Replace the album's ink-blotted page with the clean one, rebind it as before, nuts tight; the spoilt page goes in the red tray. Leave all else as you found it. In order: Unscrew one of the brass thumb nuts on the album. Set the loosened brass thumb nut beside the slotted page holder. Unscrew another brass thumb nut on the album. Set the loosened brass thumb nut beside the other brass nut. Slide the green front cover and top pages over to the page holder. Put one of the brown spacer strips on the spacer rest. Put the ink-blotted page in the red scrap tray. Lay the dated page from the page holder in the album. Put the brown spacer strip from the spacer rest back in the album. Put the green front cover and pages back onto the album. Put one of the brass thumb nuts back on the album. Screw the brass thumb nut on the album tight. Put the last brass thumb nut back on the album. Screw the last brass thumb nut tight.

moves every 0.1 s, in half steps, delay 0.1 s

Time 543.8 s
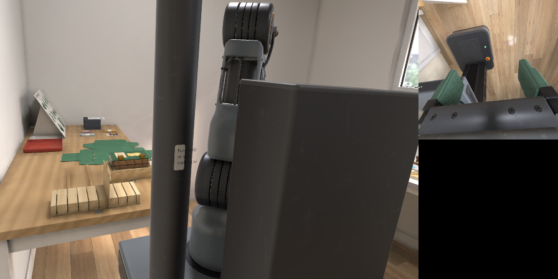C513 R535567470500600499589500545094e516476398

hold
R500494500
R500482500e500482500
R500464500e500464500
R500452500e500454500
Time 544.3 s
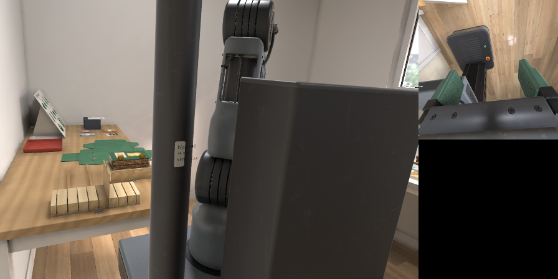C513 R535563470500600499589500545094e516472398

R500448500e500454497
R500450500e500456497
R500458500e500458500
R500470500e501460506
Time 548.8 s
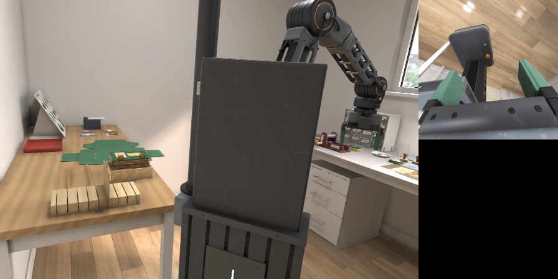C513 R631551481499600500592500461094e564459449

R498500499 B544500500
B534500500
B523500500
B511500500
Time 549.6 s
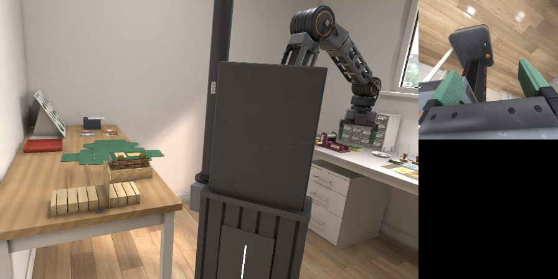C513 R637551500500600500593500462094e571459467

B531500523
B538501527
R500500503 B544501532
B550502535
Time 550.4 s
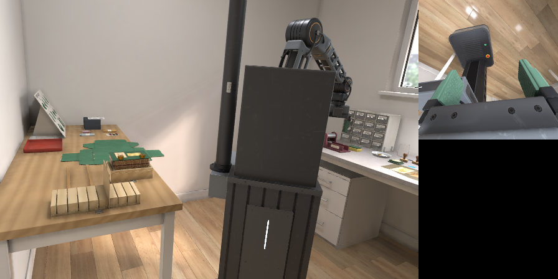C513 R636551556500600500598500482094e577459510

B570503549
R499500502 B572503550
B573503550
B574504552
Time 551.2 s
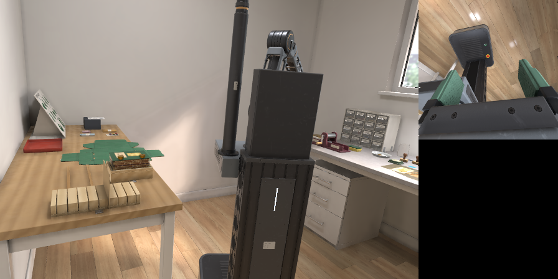C513 R613551636500600499599500511094e571459575

B563503544
B558503539
B554502536
B548502531
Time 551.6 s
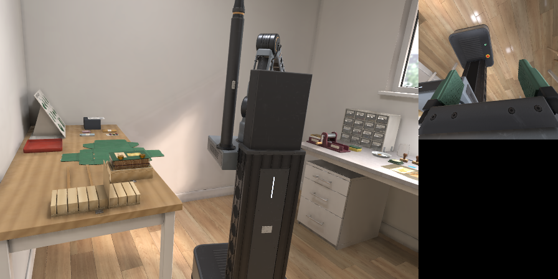C513 R597551667500600499597500523094e563459601

B542502528
B535501525
B528501518
R502500497 B522501513
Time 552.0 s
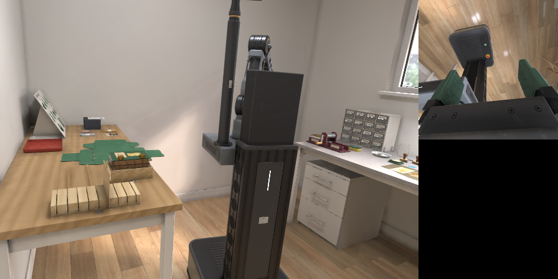C513 R586551685500600499595500531094e556459617

B514501510
B506501504
hold
hold
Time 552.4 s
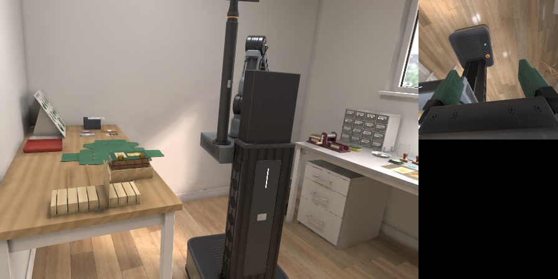C513 R583551688500600499595500532094e554459620

hold
B500500500
B503500507
B509500521
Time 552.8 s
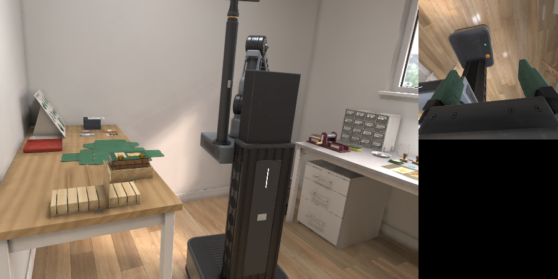C513 R583551688500600499595500532094e554459621

B516501539
B521501553
R497500500 B525501561
R497500500 B527501564
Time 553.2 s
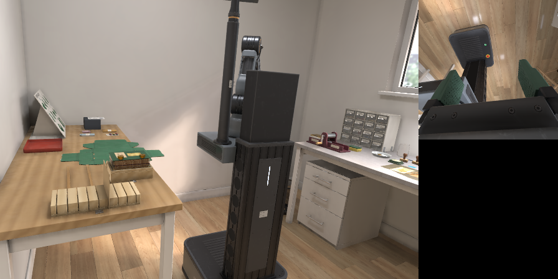C513 R564551700500600499589500546094e546459628

B528501565
B525501560
B521501550
B515501536
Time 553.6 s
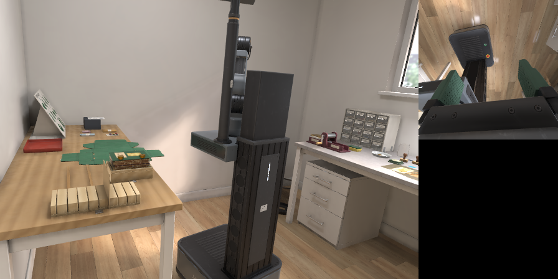C513 R539551710500600499579500561094e535459636

B508500519
R503500500 B502500508
B502500509
R503500500 B505500517
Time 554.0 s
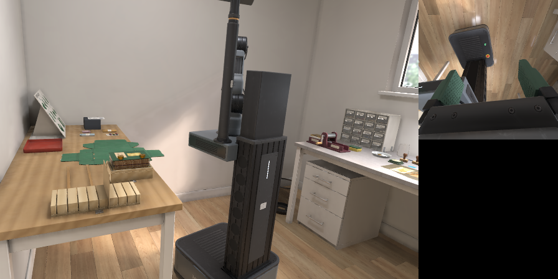C513 R535551712500600499577500564094e532459638

R499500502 B509500526
B512501533
B515501540
R497500500 B517501545
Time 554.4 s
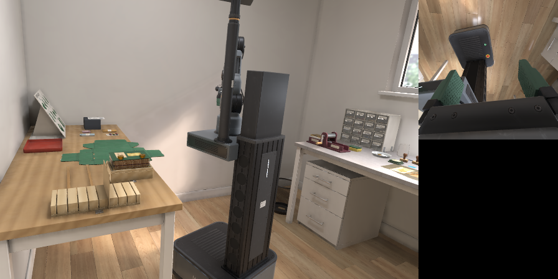C513 R521551714500600499570500571094e526459640

B519501550
B522501556
B524501562
R497500500 B526502567
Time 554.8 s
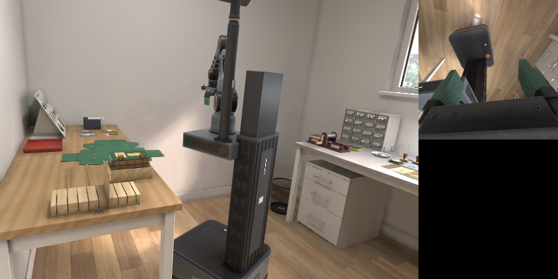C513 R497551716500600499558500582094e514459644

B528502573
B529502576
B530502577
B531503581
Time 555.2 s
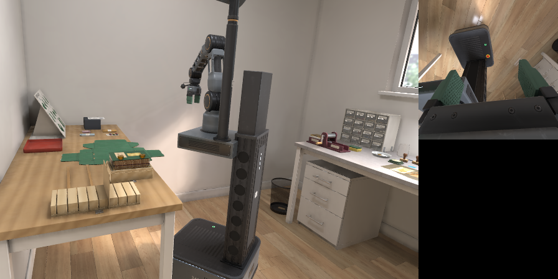C513 R465551712500600499538500593094e498459645

B532503584
B532503584
B532503582
B532503583
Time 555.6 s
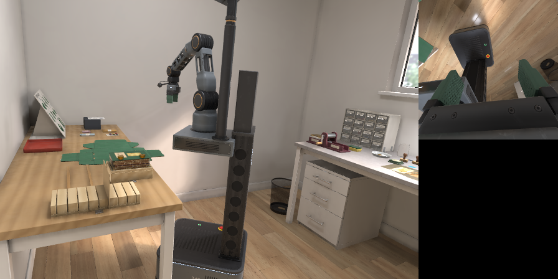C513 R431551699500600500513500599094e480459643

B532503583
B531503580
B529503578
B528503574
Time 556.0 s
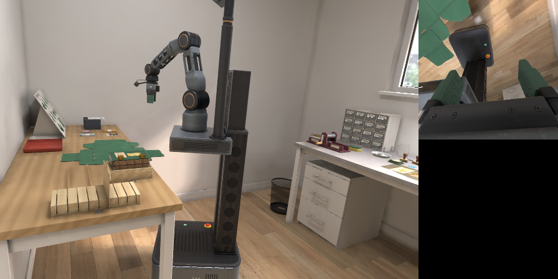C513 R402551678501600500489500599094e463459636

B527503569
B525502564
B523502558
B521502553
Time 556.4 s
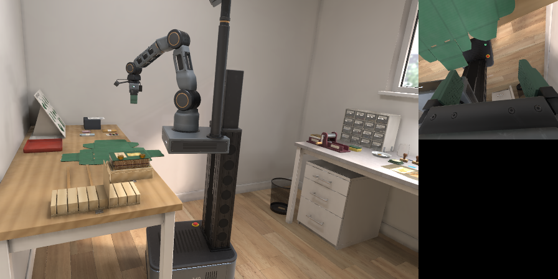C513 R383551656501600500469500595094e451459627

B518502548
B515502540
B513501534
R502500501 B511501527
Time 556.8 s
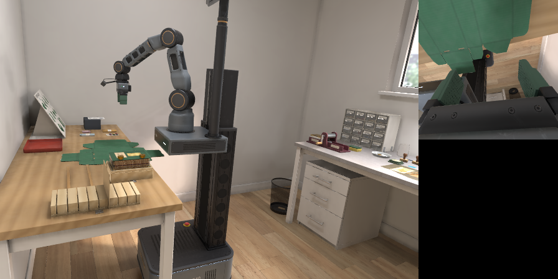C513 R373551641501600500457500590094e444459620

B508501520
B504501513
R500500503 B501501507
hold
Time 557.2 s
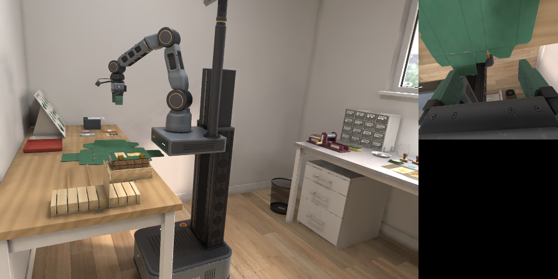C513 R371551636501600500454500589094e442459618

hold
hold
hold
hold
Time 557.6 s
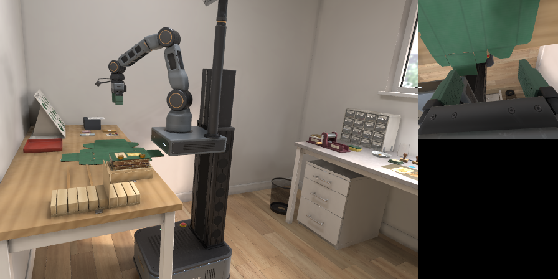C513 R371551636501600500453500588094e442459618

hold
hold
R505504479500512500460 B500500500
R510510455500524500460
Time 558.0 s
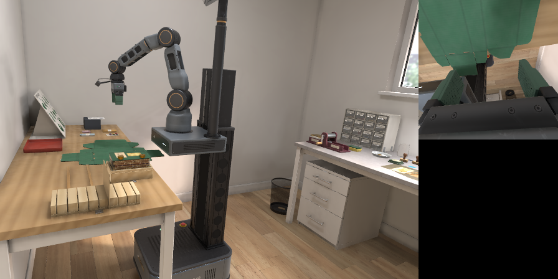C513 R371551634501600500456500590094e443459618

R516518427500538500460
R521522409500548500500
R524524399499554502500
R525524394497556500460
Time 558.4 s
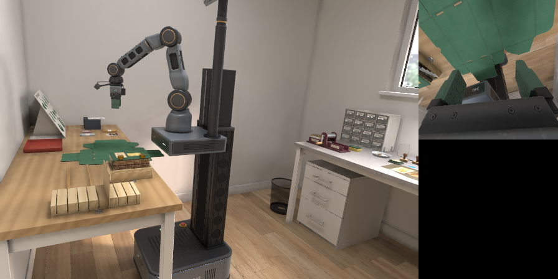C513 R375556616500600501488499599076e446458614

R527526394497558500463
R527526394498558499500
R533526396498556499500
R538526397497554500500
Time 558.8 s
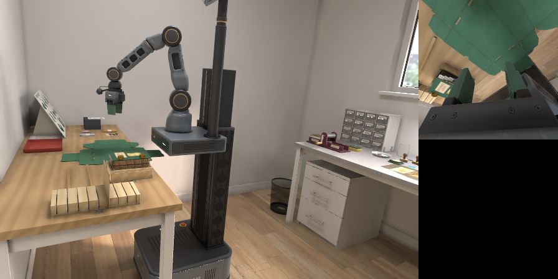C513 R381561594500600501529499596045e446458610

R545526400497554500500
R552526402498552499500
R555526404498550499500
R558526406498548499500
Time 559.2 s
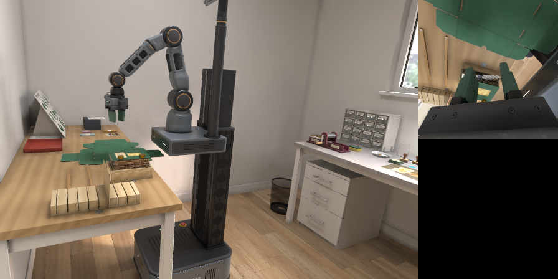C513 R392567574500600501563500578039e446459605

R561526409498546499500
R566526412498546499500
R569526414498544499500
R571526416498544499500
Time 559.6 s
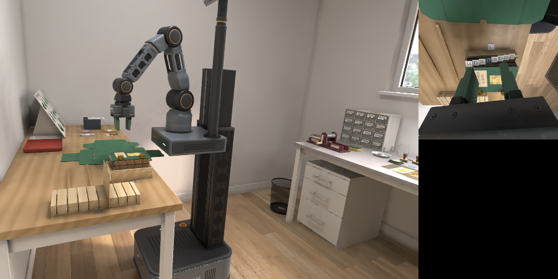C513 R406572555500600501585500553039e446460598

R574526415498542499500
R575526416498540499500
R577524420498540499500
R574524425498538499500
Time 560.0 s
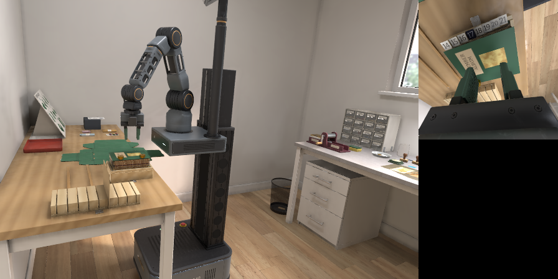C513 R422577538500600501597500525039e447463587

R563520437498532499500
R548514451498524499500
R527508473
R509504491500504500500
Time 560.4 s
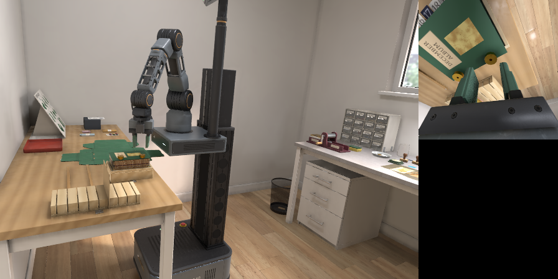C513 R432581528500600500600500508039e449466580

hold
hold
R500526507
R501552513500502500500
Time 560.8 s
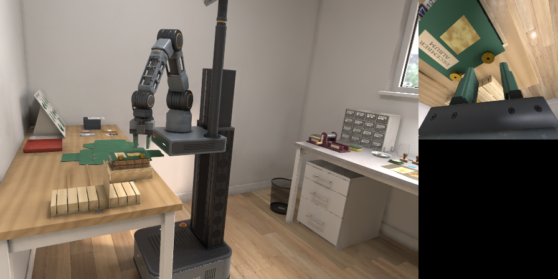C513 R432583529500600500600500507039e449466579

R502556511
R501542506500502500461
R500524503
R499510502
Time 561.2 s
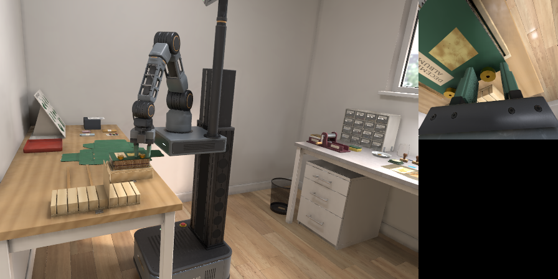C513 R433592530500600501600500506039e447470573

R500502500
hold
hold
hold
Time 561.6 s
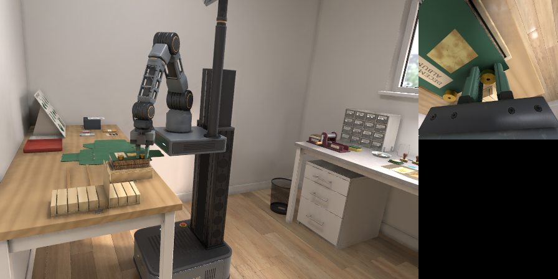C513 R433592530500600501600500506022e447470573

hold
hold
R500500500500454500500
R500500500500410500500
R500500500500390500500
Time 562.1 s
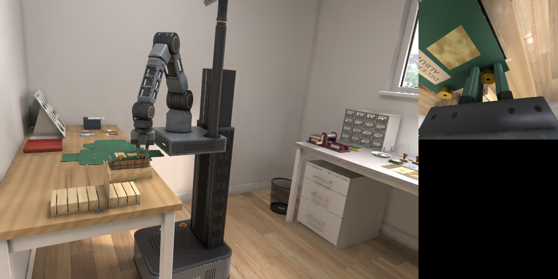C513 R433592530500600500593500536022e447470573

R500500500500388500500
R500500500500388500500
R500500500500388500500
R500500500500390500500
